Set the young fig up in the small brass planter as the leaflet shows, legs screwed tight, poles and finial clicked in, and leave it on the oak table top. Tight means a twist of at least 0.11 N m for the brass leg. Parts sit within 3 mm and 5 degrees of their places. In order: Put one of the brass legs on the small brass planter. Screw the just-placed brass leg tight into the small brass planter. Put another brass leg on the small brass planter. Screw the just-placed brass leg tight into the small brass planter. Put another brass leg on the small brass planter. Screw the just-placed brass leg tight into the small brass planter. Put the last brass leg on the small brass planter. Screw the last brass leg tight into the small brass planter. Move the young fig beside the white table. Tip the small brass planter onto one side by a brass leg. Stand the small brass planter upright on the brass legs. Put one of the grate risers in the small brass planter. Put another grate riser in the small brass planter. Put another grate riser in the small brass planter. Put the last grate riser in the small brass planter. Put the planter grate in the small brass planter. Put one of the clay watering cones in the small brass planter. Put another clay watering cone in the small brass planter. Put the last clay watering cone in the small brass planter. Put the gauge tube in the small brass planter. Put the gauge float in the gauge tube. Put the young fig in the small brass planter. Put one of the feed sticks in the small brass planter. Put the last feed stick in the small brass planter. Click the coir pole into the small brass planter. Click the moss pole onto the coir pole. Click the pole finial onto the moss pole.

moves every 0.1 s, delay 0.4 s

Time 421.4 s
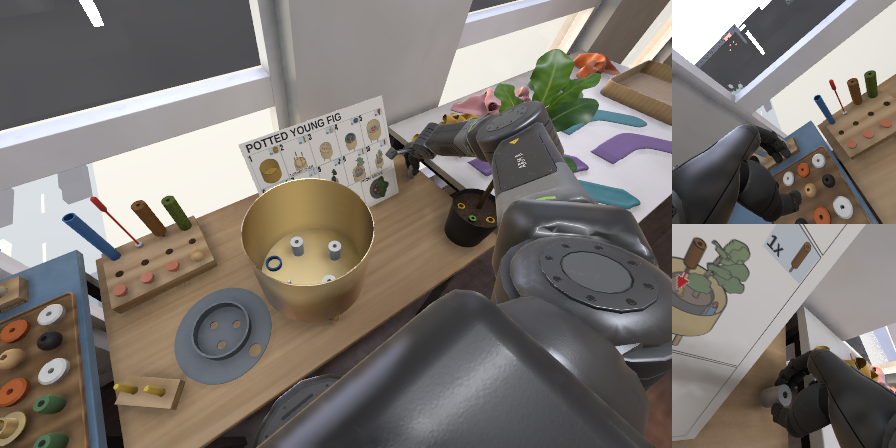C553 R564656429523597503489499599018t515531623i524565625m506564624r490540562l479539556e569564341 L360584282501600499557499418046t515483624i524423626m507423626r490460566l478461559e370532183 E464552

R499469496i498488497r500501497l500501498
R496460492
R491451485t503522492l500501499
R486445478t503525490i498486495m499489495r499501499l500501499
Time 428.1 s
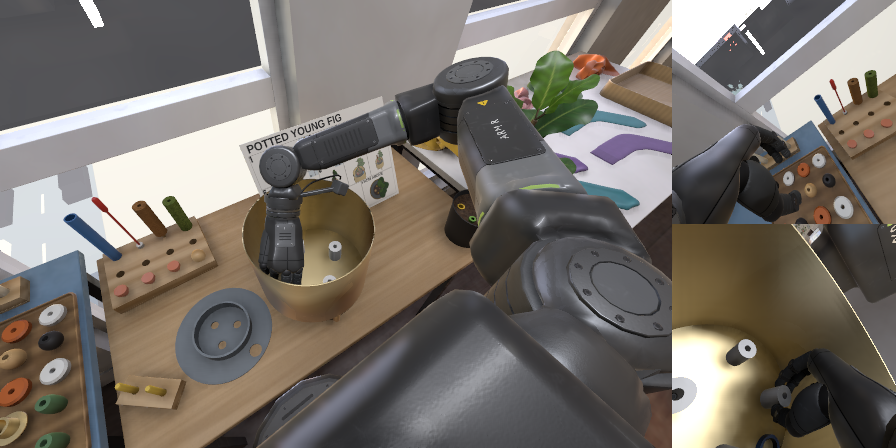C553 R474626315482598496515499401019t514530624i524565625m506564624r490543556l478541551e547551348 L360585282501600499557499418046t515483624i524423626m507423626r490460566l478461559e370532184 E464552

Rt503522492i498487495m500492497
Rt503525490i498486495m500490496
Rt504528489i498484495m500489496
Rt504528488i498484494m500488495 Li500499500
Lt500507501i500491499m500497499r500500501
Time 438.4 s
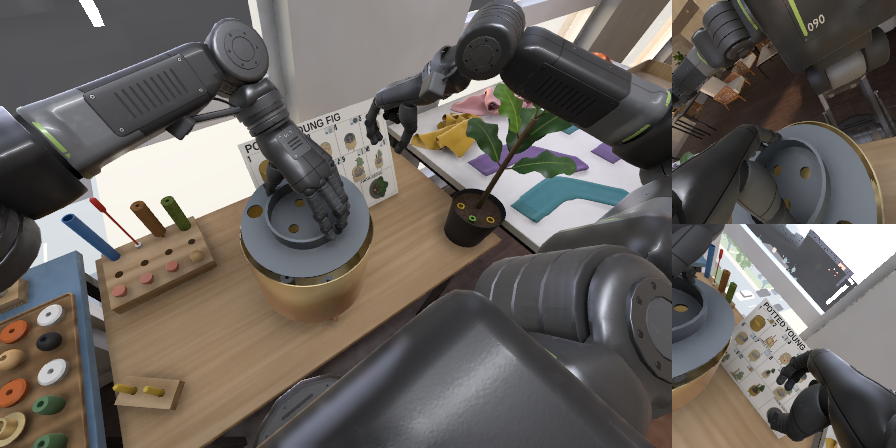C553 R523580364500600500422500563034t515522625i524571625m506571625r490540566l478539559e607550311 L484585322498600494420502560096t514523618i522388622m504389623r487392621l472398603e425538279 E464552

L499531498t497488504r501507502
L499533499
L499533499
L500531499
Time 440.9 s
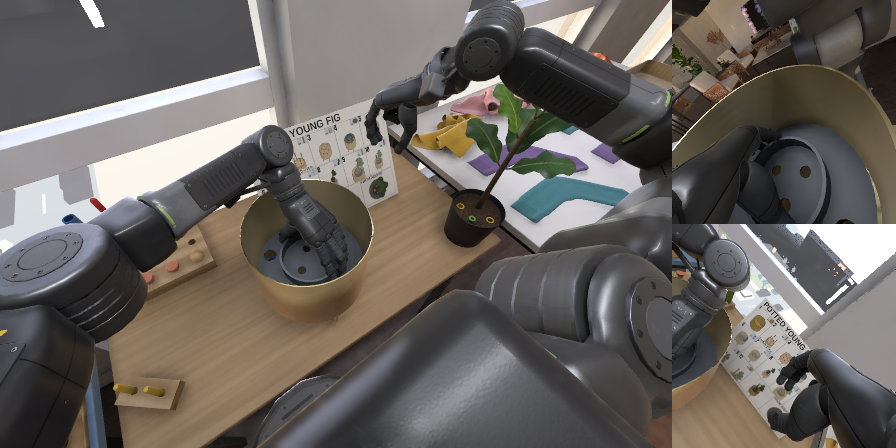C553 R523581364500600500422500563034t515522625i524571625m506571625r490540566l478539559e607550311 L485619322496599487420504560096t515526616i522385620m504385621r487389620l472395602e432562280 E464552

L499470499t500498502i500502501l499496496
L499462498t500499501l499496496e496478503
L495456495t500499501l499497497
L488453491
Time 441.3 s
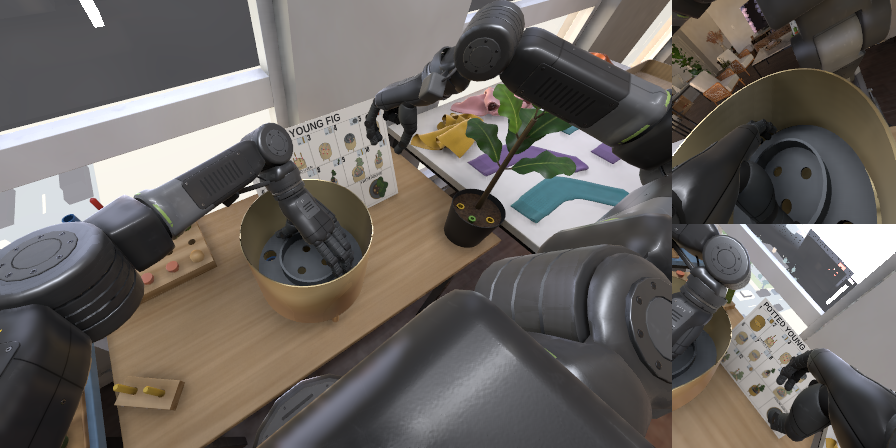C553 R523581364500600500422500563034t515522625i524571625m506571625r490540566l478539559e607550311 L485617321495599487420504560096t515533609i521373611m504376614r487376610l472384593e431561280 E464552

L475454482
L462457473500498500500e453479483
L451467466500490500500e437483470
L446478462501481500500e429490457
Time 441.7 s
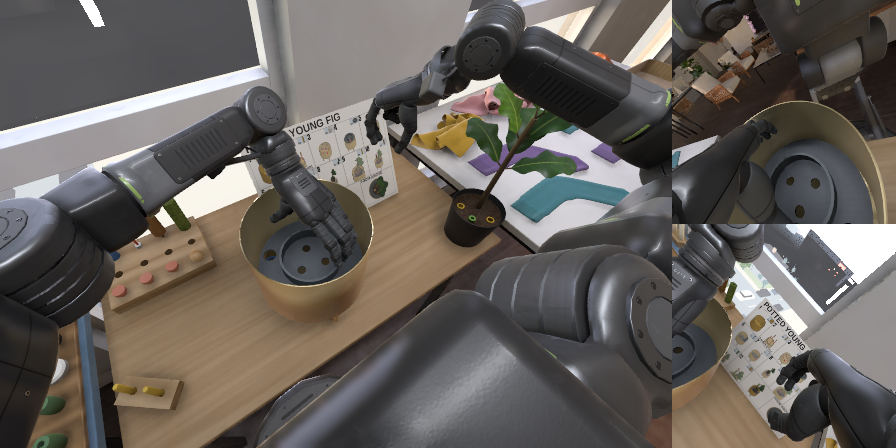C553 R523580364500600500422499563034t515522625i524571625m506571625r490540566l478539559e607550311 L483601320495599488420504560096t515531612i521376612m504375613r487375610l471380589e428553280 E464552

L443488461501470499500e425496442
L442493461501462499500e427498426
L441497460502456499500e435498414
L441499461502454500500e447497405
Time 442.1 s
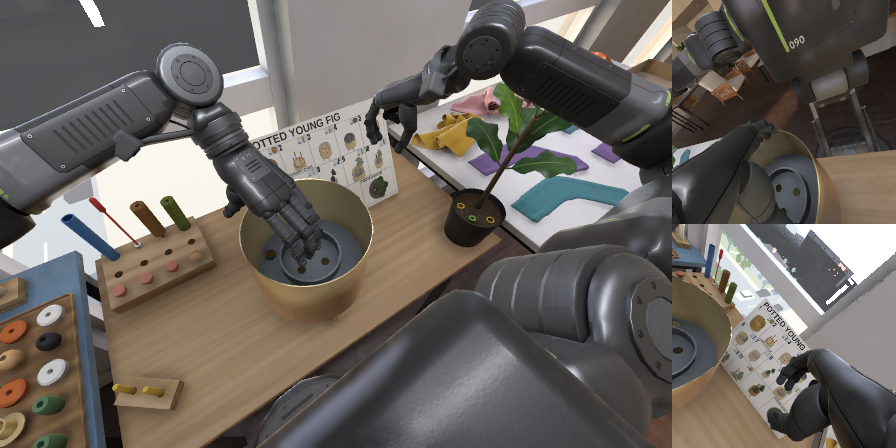C553 R522580363499600500422499563034t515522625i524571625m506571625r490540566l478539559e607550311 L467585309496599488415503552096t514531612i521376612m504375613r487375610l471379589e408545272 E464552

L441500461502454501500e462497402
L442500463502456501500e476496401
L442499464502457501500
L440499464501457502500
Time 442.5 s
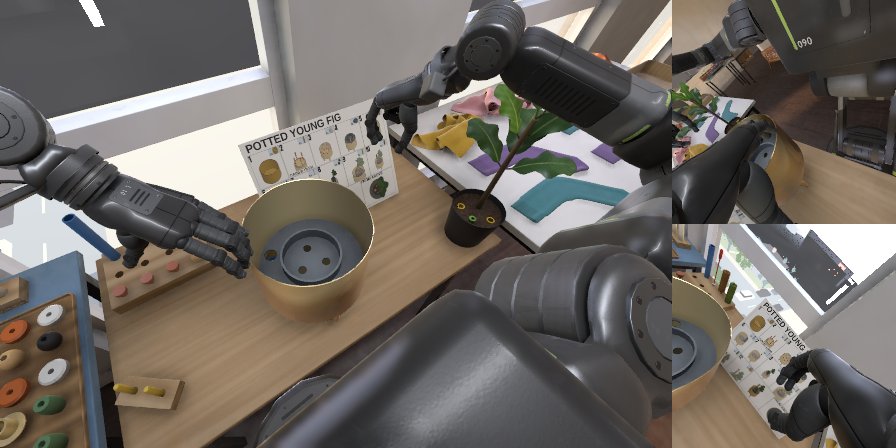C553 R523580364500600500422500563034t515522625i524571625m506571625r490540566l478539559e608550311 L441583292503600492400502491096t514531612i521376612m504375613r487375610l471379589e373543232 E464552

L440498464500458502500
L440497465500460502500
L440497466500462502500
L440497467500463502500
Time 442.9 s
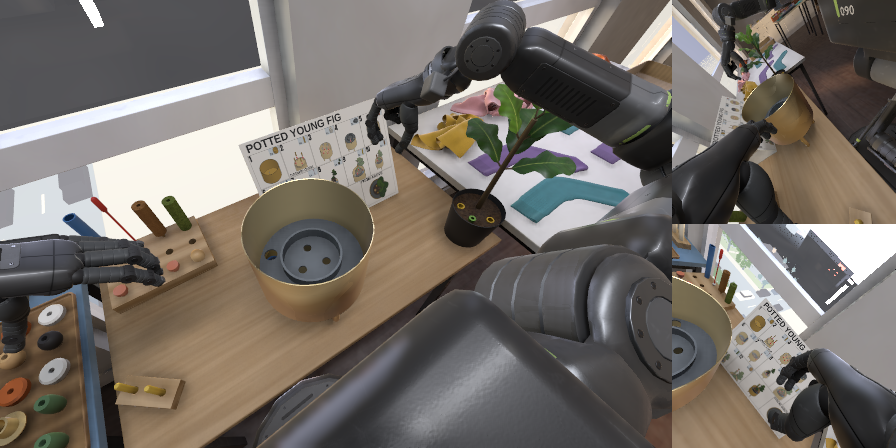C553 R523580364500600500422499563034t515522625i524571625m506571625r490540566l478539559e608550311 L420583279505600497421502439096t514531612i521376612m504375613r487375610l471379589e367542202 E464552

L440496468499463502500
L440495468499464502500
L441494469499465502500
L446495472499468501500
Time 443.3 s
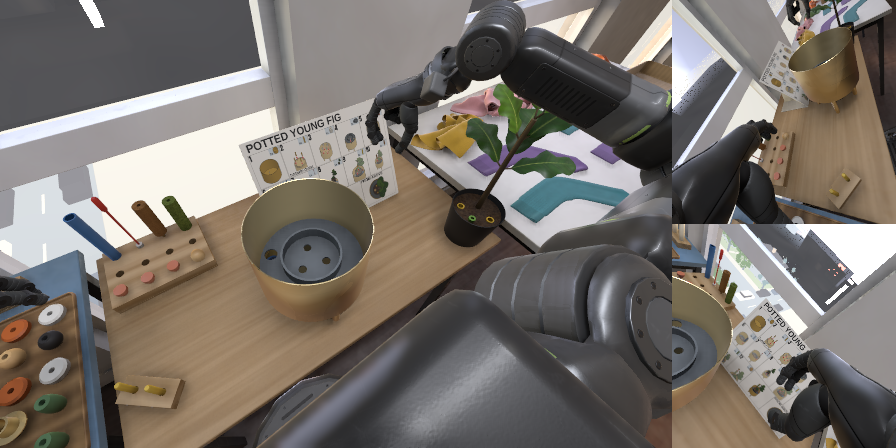C553 R523580364500600500422499563034t515522625i524571625m506571625r490540566l478539559e608550311 L395582265503600500467501406096t514531612i521376612m504375613r487375610l471379589e373544170 E464552

L458498480499476501500
L473501487498486501500
L487501495
hold
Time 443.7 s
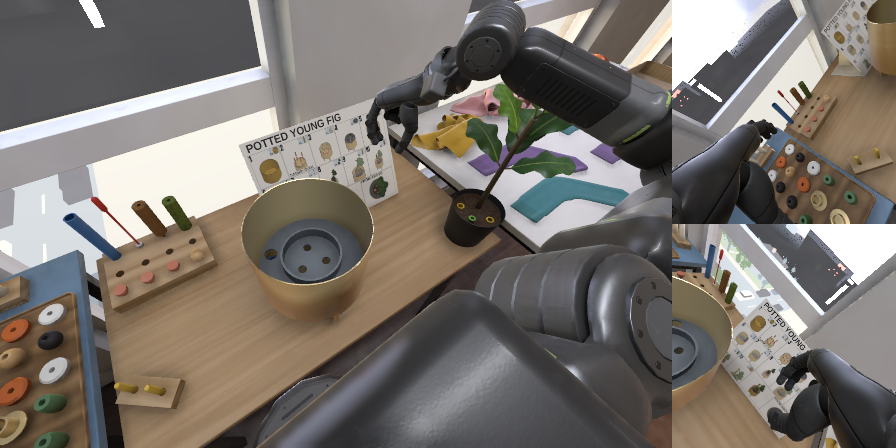C553 R523580364500600500422499563034t515522625i524571625m506571625r490540566l478539559e608550312 L371580252501600501518501402096t514531612i521376612m504375613r487375610l471379589e383546153 E464552

L499500502500500500500e498503501
Le499503500
hold
hold
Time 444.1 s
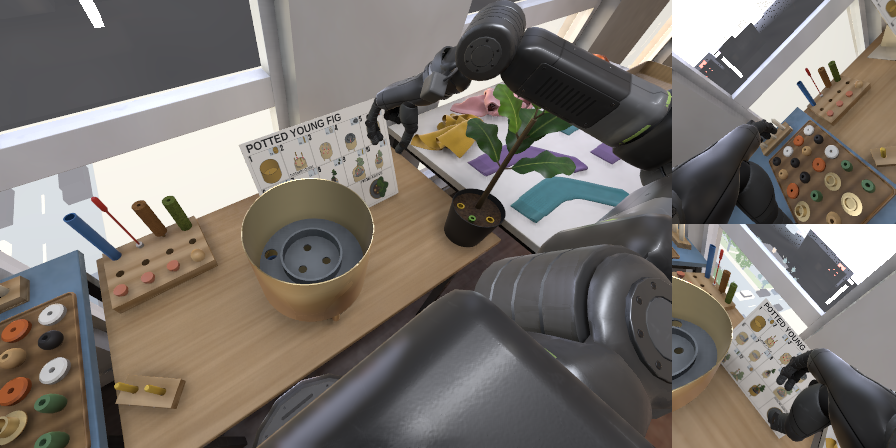C553 R523580364500600500422499563034t515522625i524571625m506571625r490540566l478539559e608550311 L361580246500600500536500407096t514531612i521376612m504375613r487375610l471379589e386546149 E464552

hold
hold
hold
L500500502
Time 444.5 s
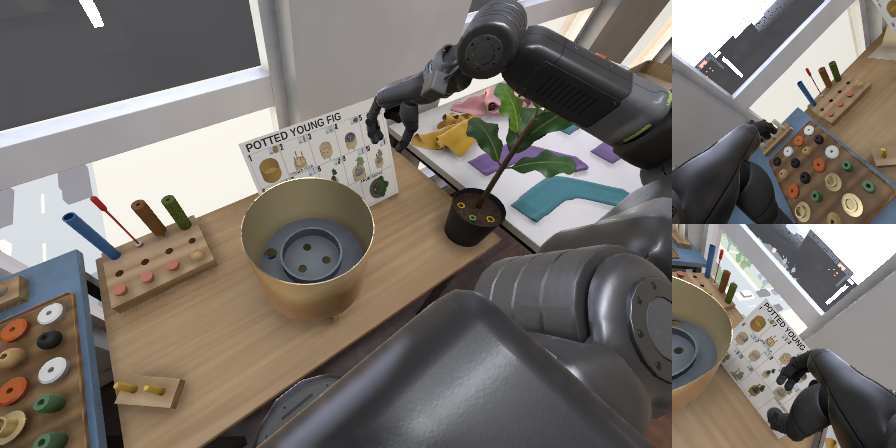C553 R523580364500600501422499563034t515522625i524571625m506571625r490540566l478539559e608550311 L361580247500600500536500407096t514531612i521376612m504375613r487375610l471379589e385547150 E464552

hold
hold
L499500501
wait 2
B500501504
B499502515
B497504530
B495505544
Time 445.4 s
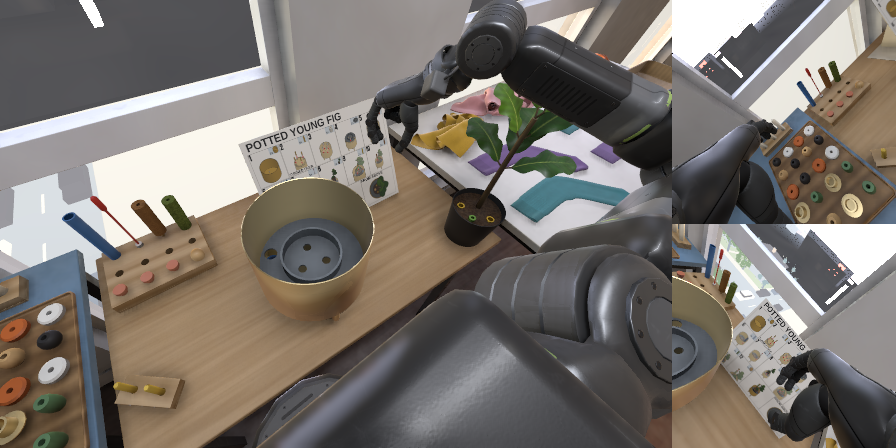C553 R523580364500600500422499563034t515522625i524571625m506571625r490540566l478539559e608550311 L361580247500600500536500407096t514531612i521376612m504375613r487375610l471379589e385546150 E464552

B494507556
B493508565
B493509570
B493509571
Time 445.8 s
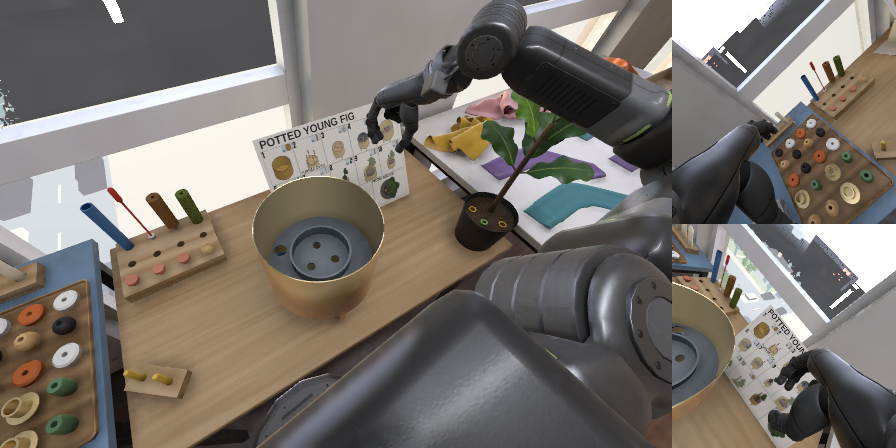C553 R523580364500600500422499563034t515522625i524571625m506571625r490540566l478539559e608550311 L361580247500600500536500407096t514531612i521376612m504375613r487375610l471379589e385546149 E464552

B493508568
B494507561
B495506551
B496505538
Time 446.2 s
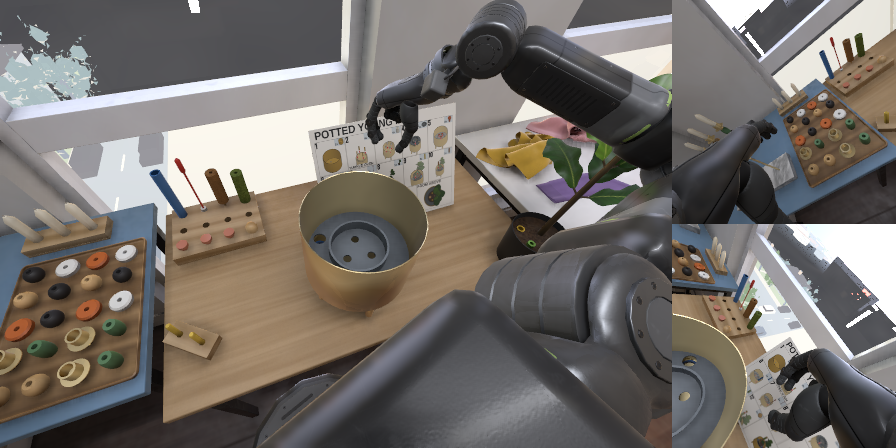C553 R523580364500600500422499563034t515522625i524571625m506571625r490540566l478539559e610550309 L361580247500600500536500407096t514531612i521376612m504375613r487375610l471379589e383546154 E464552

B498503524
hold
hold
hold
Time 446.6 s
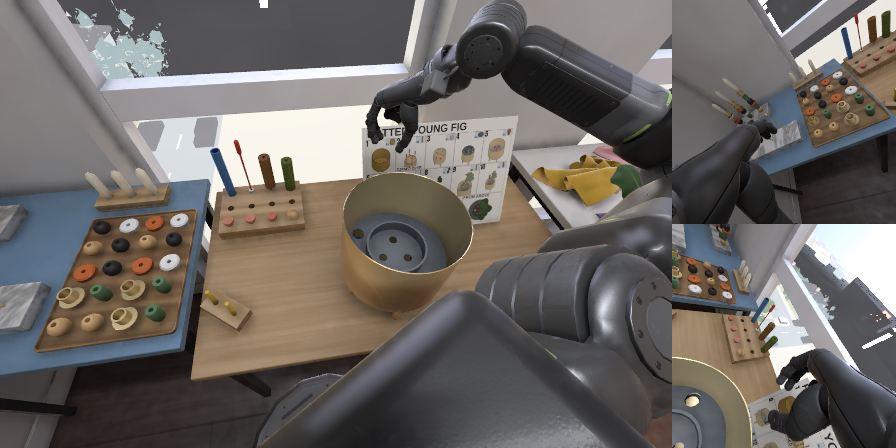C553 R523580364500600500422500563034t515522625i524571625m506571625r490540566l478539559e608550312 L361580247500600500536500407096t514531612i521376612m504375613r487375610l471379589e385547150 E464552

hold
hold
hold
hold
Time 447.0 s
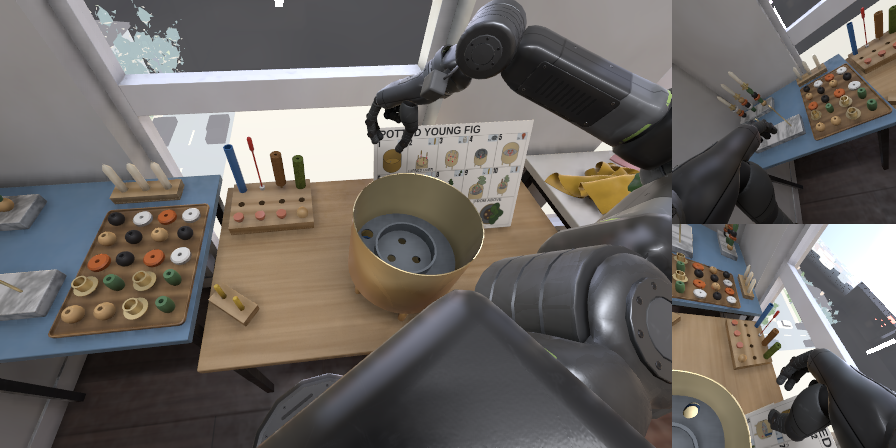C553 R523580364500600500422500563034t515522625i524571625m506571625r490540566l478539559e608550312 L361580247500600500536500407096t514531612i521376612m504375613r487375610l471379589e385546150 E464552

hold
R496501503500495500500t500501500i500501500
R491504506500489500500i500499500m500499500
R477517511500478500500
R463530515500469500500
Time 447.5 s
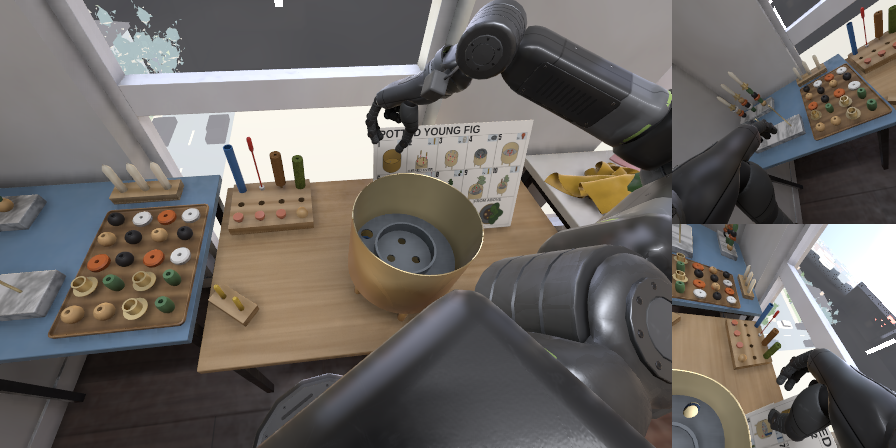C553 R523580364500600501422499563034t515522625i524571625m506571625r490540566l478539559e608550312 L361580247500600500536500407096t514531612i521376612m504375613r487375610l471379589e385546150 E464552

R453539516500468500500
R449542514500473500500
R446543511500482500500
R445542507500489500500e450495537
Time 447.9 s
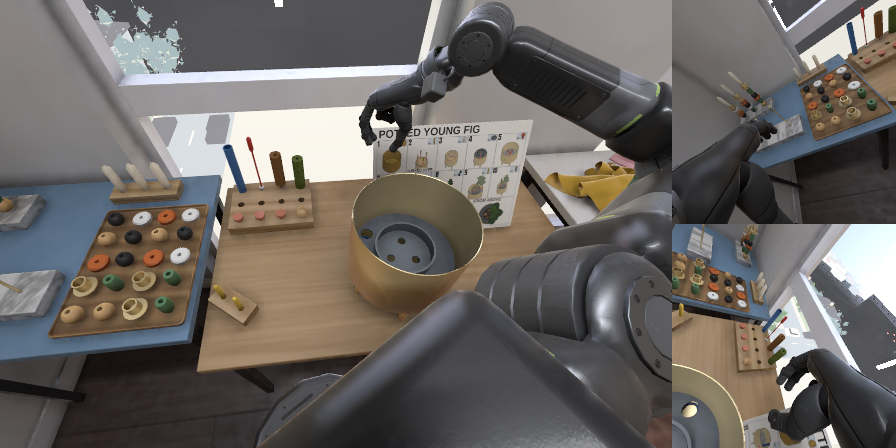C553 R517585367500600500410500543032t515523624i524570625m506570625r490540566l478539559e602546320 L361580247500600500536500407096t514531612i521376612m504375613r487375610l471379589e385547150 E464552

R444541504500492501500e448499532
R444539503501493501500
R442538502501494500500
R440536500500494501500
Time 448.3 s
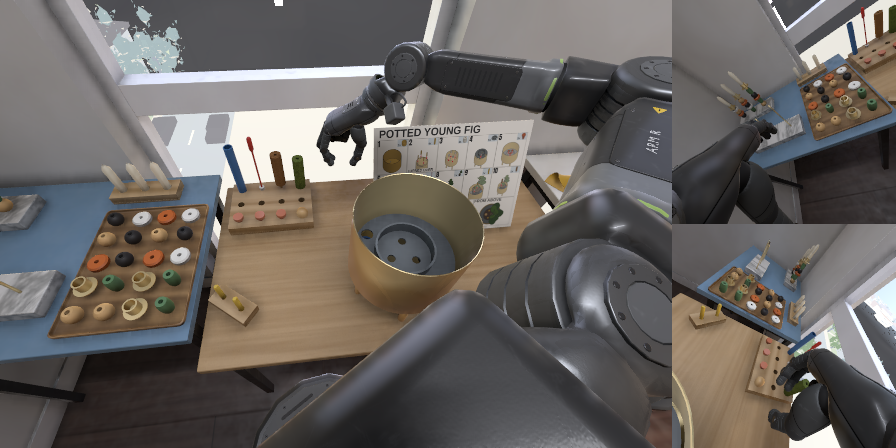C553 R496602372500600499401501511032t515523624i524570625m506570625r490540566l478539559e583542336 L361580247500600500536500407096t514531612i521376612m504375613r487375610l471379589e385546150 E464552

R440534500500496501500
R439533500
R439531501e436521503
R439530501e433523497
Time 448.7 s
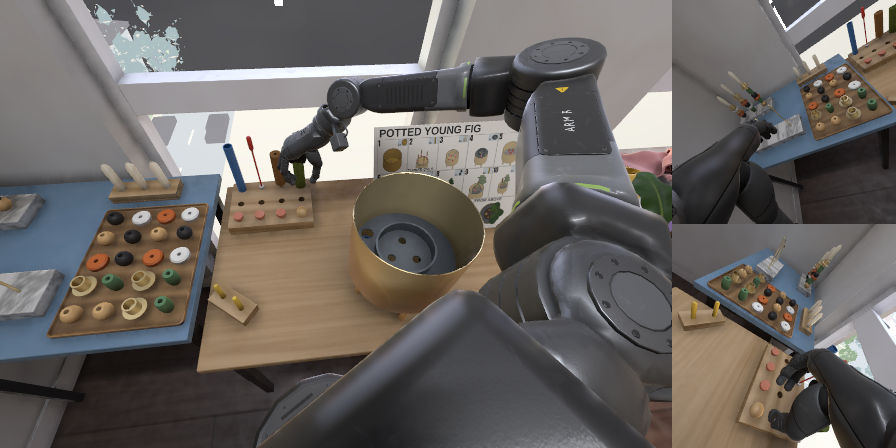C553 R475616373501600500400501501032t515523624i524570625m506570625r490540566l478539559e566543345 L361579247500600500536500407096t514531612i521376612m504375613r487375610l471379589e385546150 E464552

R443530503
R452530504
R470528503
R488521502
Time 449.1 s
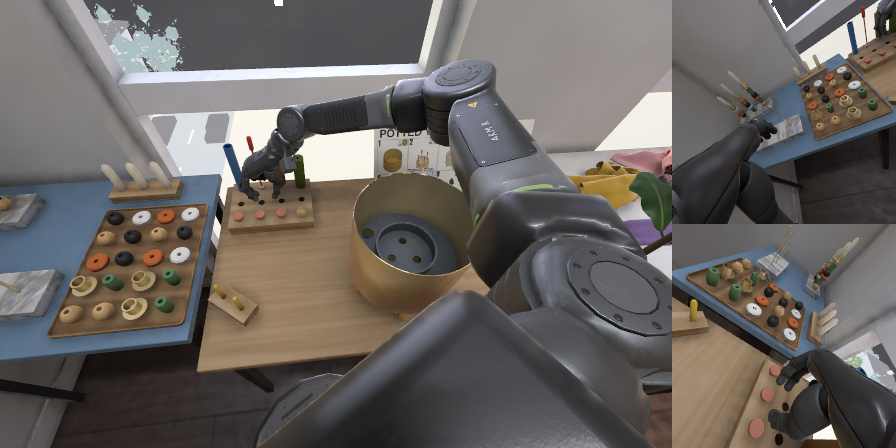C553 R447632373500600499400500497032t515523624i524570625m506570625r490540566l478539559e533556348 L361580247500600500536500407096t514531612i521376612m504375613r487375610l471379589e386546149 E464552

R500512501
hold
hold
hold
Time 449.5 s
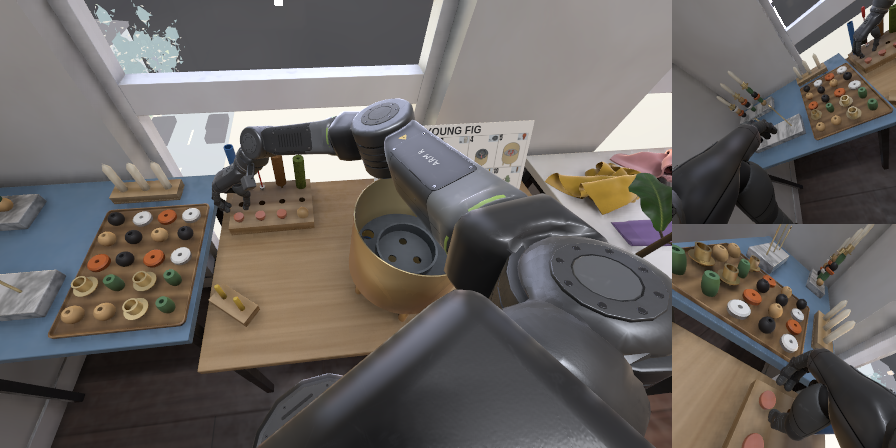C553 R431645375501600499400501498032t515523624i524570625m506570625r490540566l478539559e516567342 L361580247501600500536499407096t514531612i521376612m504375613r487375610l471379589e386546150 E464552

R500499500
hold
hold
hold
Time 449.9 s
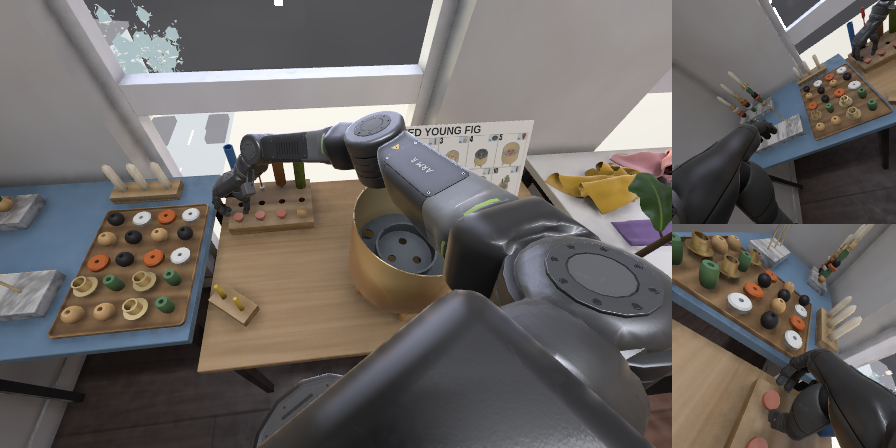C553 R430647375500600500400500498032t515523624i524570625m506570625r490540566l478539559e516568342 L361580247500600500536500407096t514531612i521376612m504375613r487375610l471379589e386546150 E464552

R502499500
R503499501
hold
hold
hold
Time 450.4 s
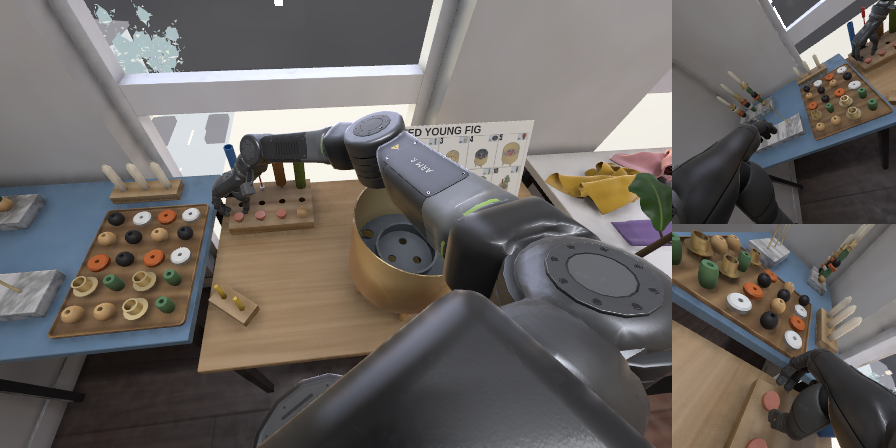C553 R430647375500600500400500498032t515523624i524570625m506570625r490540566l478539559e516568342 L361580247501600500536500407096t514531612i521376612m504375613r487375610l471379589e386546150 E464552

R502503499501500500500t500505500i500497500m500496500
R502508498i500491500m500495500
R502512497502500501500t500505500i500496500m500495500
R501511497t500505500i500496500m500495500
Rt500505499m500498499
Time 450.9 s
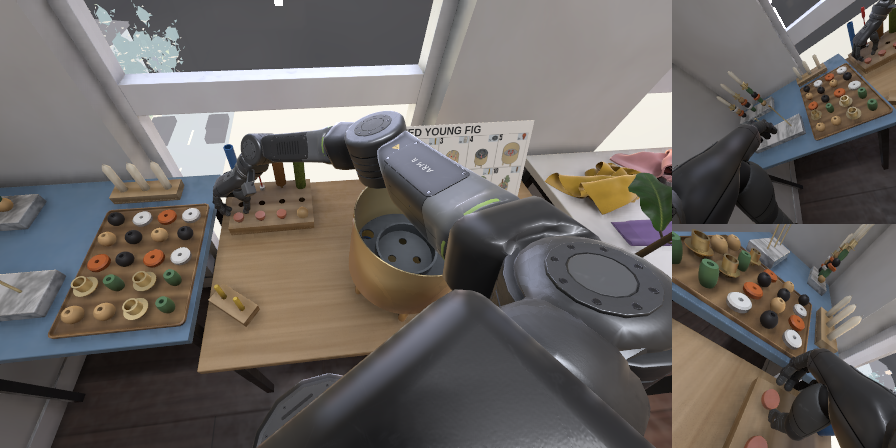C553 R430647375500600500400500498031t515523624i524570625m506570625r490540566l478539559e516568342 L361580247501600500536500407096t514531612i521376612m504375613r487375610l471379589e386546150 E464552

R501502500t501508498i499495499m500497499r500500499l501500499
R501501500t502511497i499492498m500496498r500500497l501501498
R501499500t502512497m500495498
R501492499t502512497i499491498m500495498r500500497l500500498
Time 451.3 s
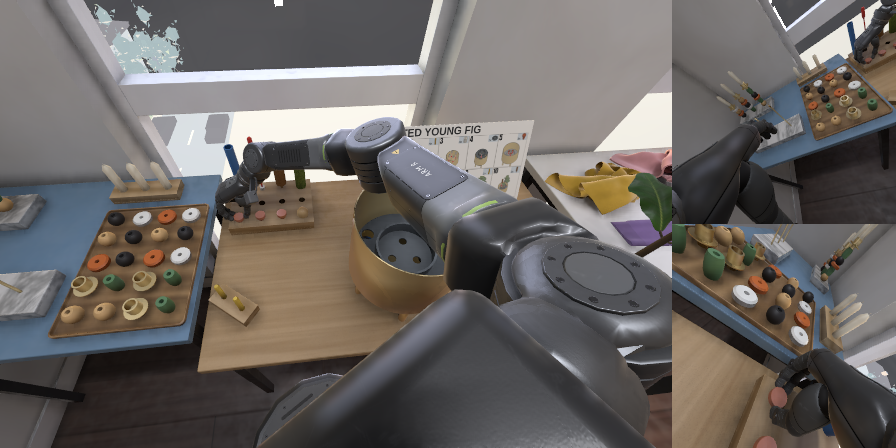C553 R431651374499600502400499498022t515528625i524565626m506564625r490540566l478539559e516571342 L361580247501600500536500407096t514531612i521376612m504375613r487375610l471379589e386546150 E464552

R502482499t502514496m500494498r500501498l500500498
R505469498t502515496i498490497r500501498e513473511
R511460494t502516495m499494498r500501498l500501498
R522453489t503517495i498489497m499493498
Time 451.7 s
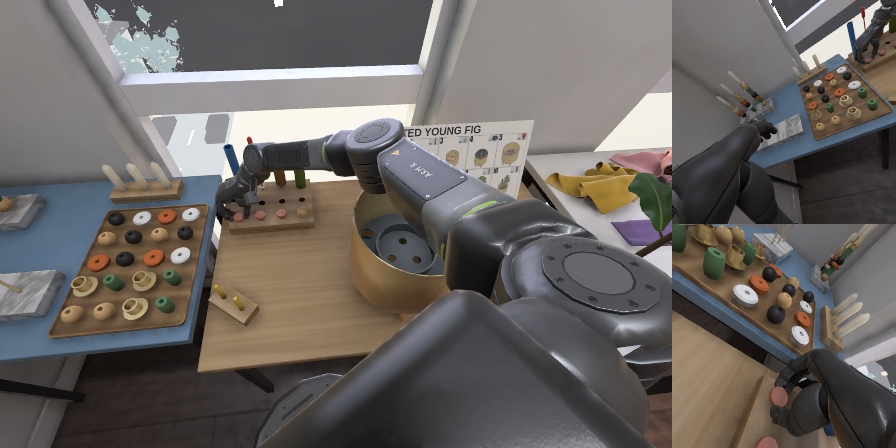C553 R431651374499600502400499498020t515529624i524565626m507563625r490540563l479540557e517570342 L361580247501600500536500407096t514531612i521376612m504375613r487375610l471379589e386546150 E464552

R532450483500498500500t503518495r499500498
R539449480500494500500t503519494i498488496m500493497l500500499e548458507
R542450478499490500500t503520494i498487496m500493497r500501498
R544452478499486499500t503521493m500492497l500501498
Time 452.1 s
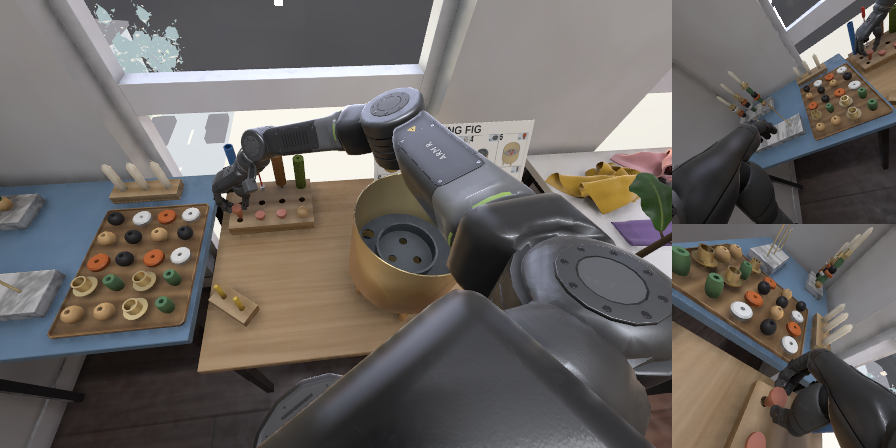C553 R435635371499600502400499498019t515529624i524565626m506563625r490541560l479541554e526557347 L361580247501600500536500407096t514531612i521376612m504375613r487375610l471379589e386546150 E464552

R546454479499483499500t503523493i498486496r500501498
R547454479499481500500e547487492
R549455479499480500500t503522493r500501498l500500499e544488490
R549457479499478499500t503520494i497487496m500493497e539492488
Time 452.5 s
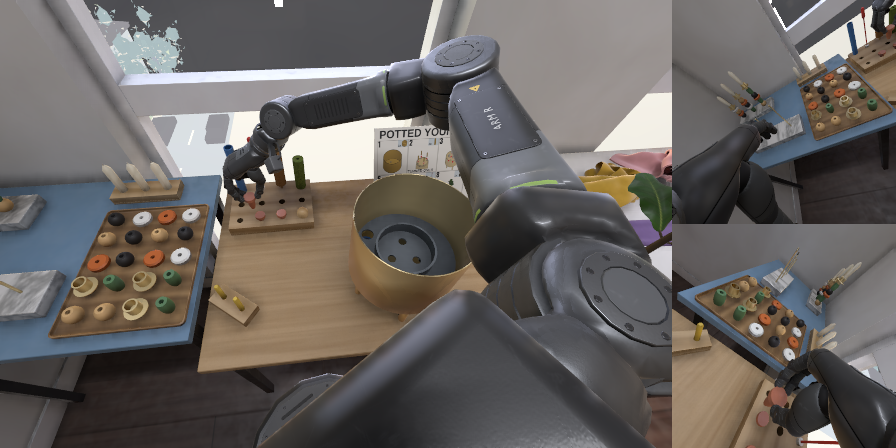C553 R451616363499600503401499485019t515529624i524564626m506562625r490542558l478541553e547543349 L361580247501600500536500407096t514531612i521376612m504375613r487375610l471379589e386547150 E464552

R550458479499475499500t503518494i497489496m500494497e536495487
R551460479499472499500t503516495m500495498e531495487
R552462479499469499500e528496487
R554466479499464499500t502517495i499488497m499494498e521496489
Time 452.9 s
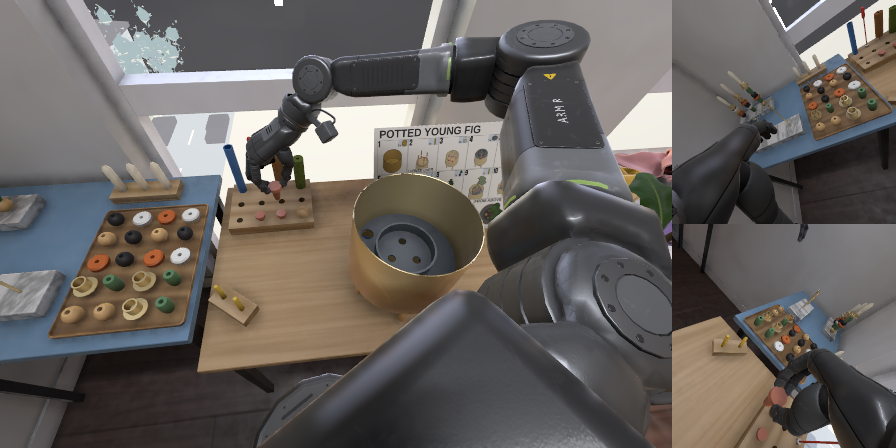C553 R471597354498600502409499459019t515530624i524565626m506562625r490543556l478542551e566538344 L361580247501600500536500407096t514531612i521376612m504375613r487375610l471379589e386546150 E464552

R556470478499459499500t502520494i498487496
R557479476499454499500t502520493m500493497
R556492474499450498500t503520494
R552510474499448498500t503519494
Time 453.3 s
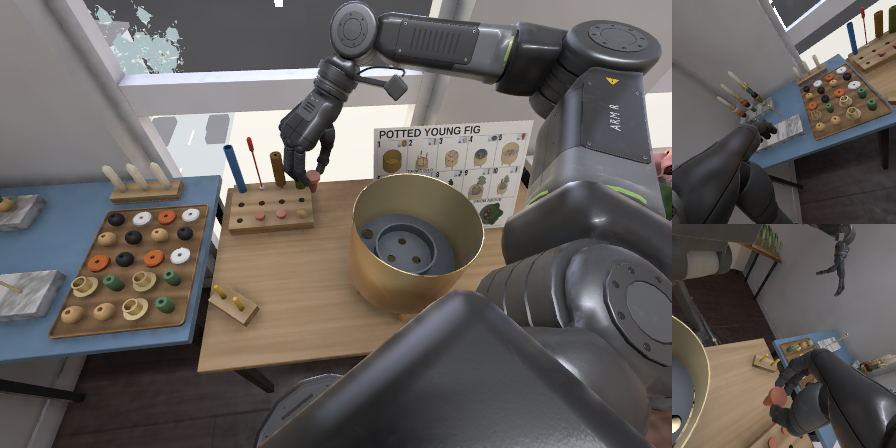C553 R492582345498600502435500424019t516529625i524565626m506562625r490543556l478541551e578537339 L361580247501600500536500407096t514531612i521376612m504375613r487375610l471379589e385546150 E464552

R545527475499450498500e507508496
R535544477499455498500e505509498
R526552480499462499500
R516553486499471499500
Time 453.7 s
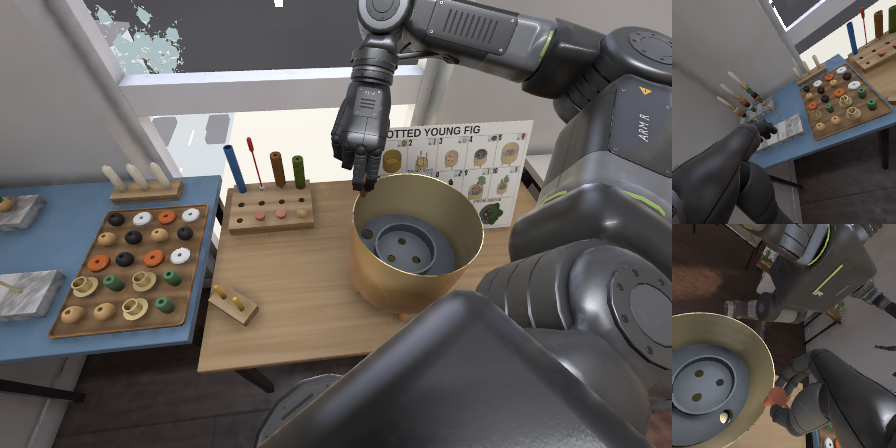C553 R515579334498600501497501400019t516529624i523565626m506562625r490543556l478541551e584538335 L361580247500600500536500407096t514531612i521376612m504375613r487375610l471379589e385547150 E464552

R509547492500480499500t502519494m499494498
R504537497500488499500
R501525499
R500513500500499500500
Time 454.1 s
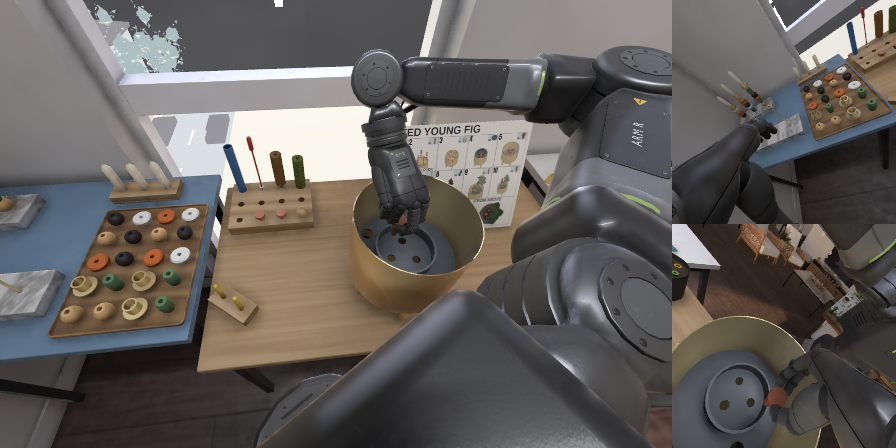C553 R526596326499600500546500411019t516529624i523565626m506562625r490543556l478541551e586541335 L361580247500600500536500407096t514531612i521376612m504375613r487375610l471379589e385546150 E464552

Rt501516495i499488496m501496498
Rt501513496i499489497m501497499
hold
Rt502514496
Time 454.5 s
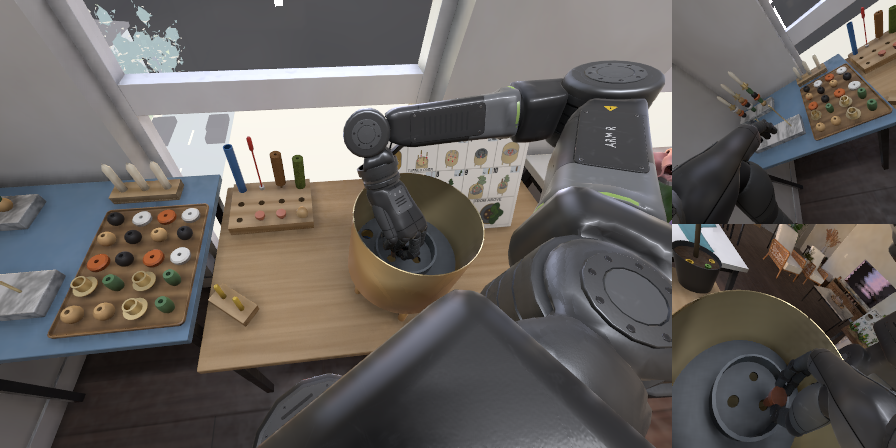C553 R528610324500600500559500419019t515529624i523565626m506562625r490543556l478541551e583546336 L361580247500600500536500407096t514531612i521376612m504375613r487375610l471379589e385546150 E464552

Rt502515496
hold
R498500501
hold
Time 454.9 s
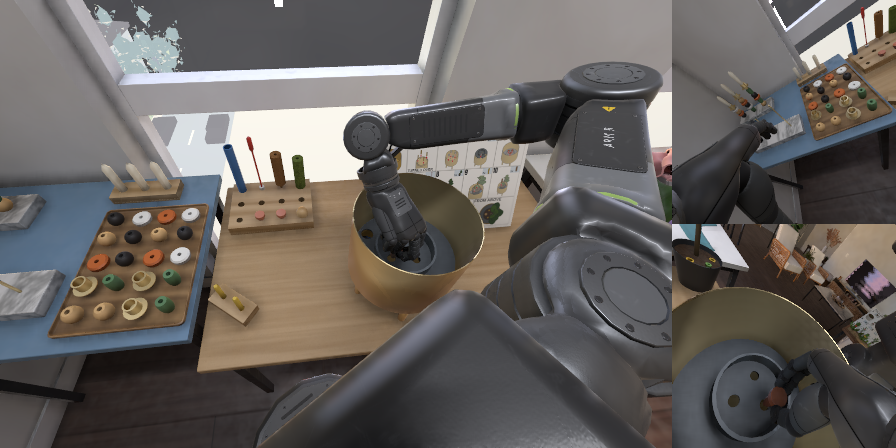C553 R528610324500600500559500419020t515529624i524565626m507563625r490543556l478541551e583546336 L361580247500600500536500407096t514531612i521376612m504375613r487375610l471379589e385546150 E464552

R499500501
hold
hold
R499503500499500499500
R499507500499500498500
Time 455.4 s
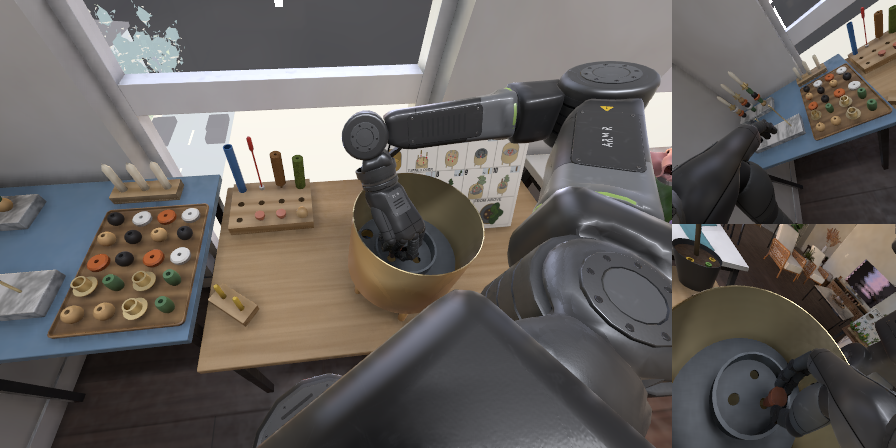C553 R527611324500600500559500419020t515529624i524565626m507563625r490543556l478541551e583546337 L361580247500600500536500407096t514531612i521376612m504375613r487375610l471379589e385546150 E464552

R499513500
R499517501500500499500e493501504
R500516501
R500513501
R500510500
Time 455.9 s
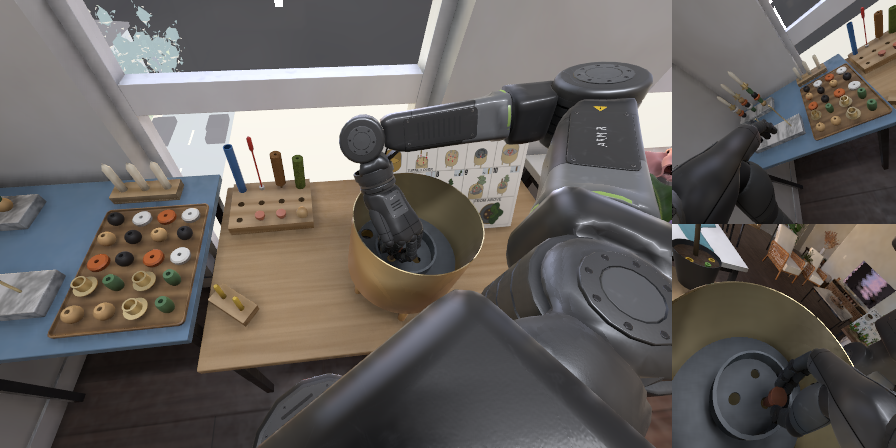C553 R527614324502600499559498419020t515529624i524565626m507563625r490543556l478541551e581547338 L361580247500600500536500407096t514531612i521376612m504375613r487375610l471379589e385546150 E464552

R500507500
R500504500
hold
Rt503517495i498487496m499495498
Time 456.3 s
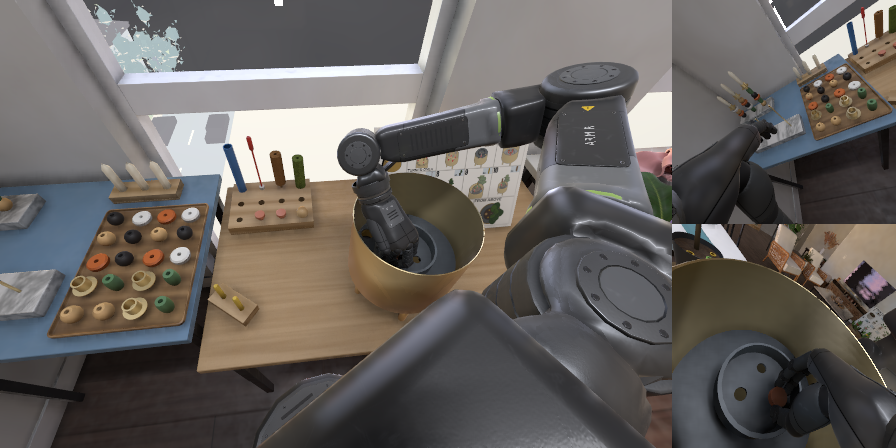C553 R527619324503600499559498419020t515529624i524565626m507563625r490543556l478541551e579548339 L361580247500600500536500407096t514531612i521376612m504375613r487375610l471379589e385546150 E464552

Rt503519494i498486495m499494497
Rt503521493i498485495m500493497
R501501501t502511497i499493498m500497499
R501500501t500499500i499500500m500501500
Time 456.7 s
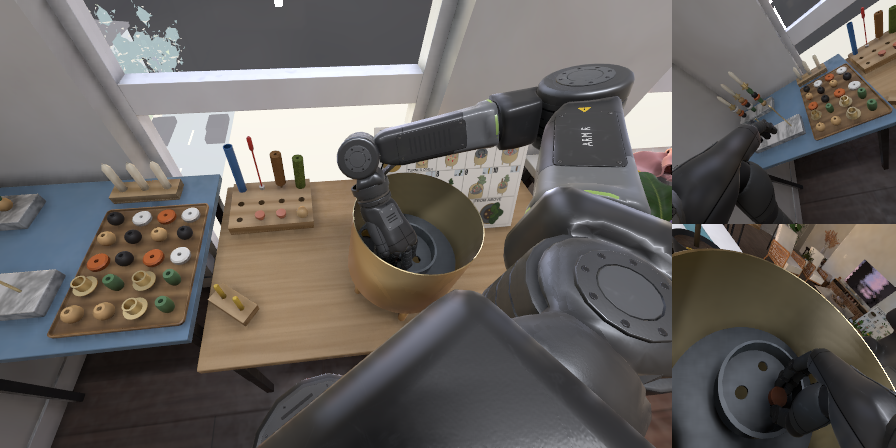C553 R527620324502600500559498419019t515529624i524565626m506563625r490543556l478541551e579548339 L361580247500600500536500407096t514531612i521376612m504375613r487375610l471379589e385546150 E464552

Ri499501500m500501500
Rt500498500i500502500m500502500
R500495501t500498500i500502500m500502500
R500487501t500497500i500502500m500503500
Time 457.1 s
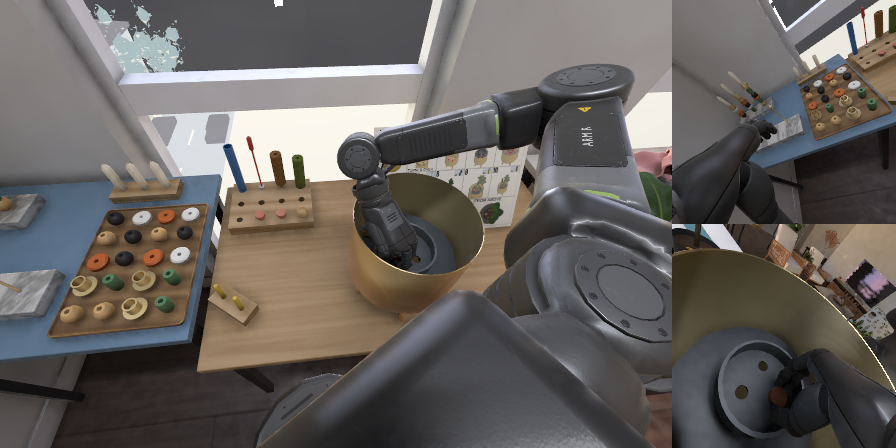C553 R527620324502600500559498419020t515529624i524565626m506563625r490543556l478541551e579548339 L361580247500600500536500407096t514531612i521376612m504375613r487375610l471379589e385546150 E464552

R499476501500502500500t500496500i500504500m500506500r500498503l500500501
R499467501500507500500r500497504l501498505
R495458504500515500500i500501499m500503500r500498506l500499504
R489450509500523500500
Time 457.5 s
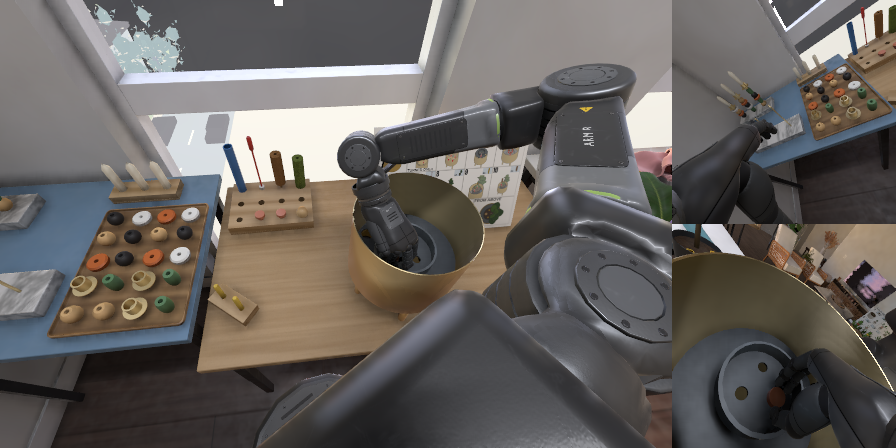C553 R527618324503600499559498419026t515526624i524568626m506566625r490543556l478541551e580547338 L361580247500600500536500407096t514531612i521376612m504375613r487375610l471379589e385546150 E464552

R480448515499533500500l501499503e505487497
R469452521499542501500r500500502e501486497
R461465524500548502500r500500502l501499503e498489500
R456479525500550502500r500500502
